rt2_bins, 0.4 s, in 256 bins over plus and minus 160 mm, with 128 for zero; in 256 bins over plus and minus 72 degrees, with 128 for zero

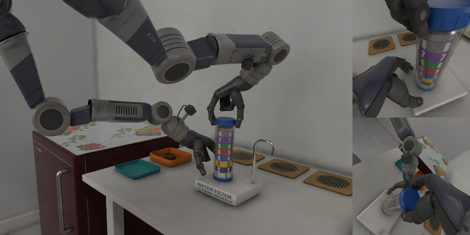R 594 -89 213, 0 0 -100, -23 97 0, 57, tips 15 11 124, 23 83 125, 7 83 125, -9 40 66, -22 39 59. L 592 -47 61, -1 -54 -84, -100 0 1, 73, tips 15 -3 124, 24 -90 126, 6 -91 125, -10 -40 66, -22 -39 60. Base. Camera -76 -592 388, 67 71 -19, 73 -68 1

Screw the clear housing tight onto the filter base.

0 128 128 128 128 128 129 149 129 138 127 128 124 128 128 123 127 127 129 126 129 128 127 128 128 128 128 128 128 62 128 128 128 128 128 128 128 128 128 128 128 128 128 128 128 128 128 128
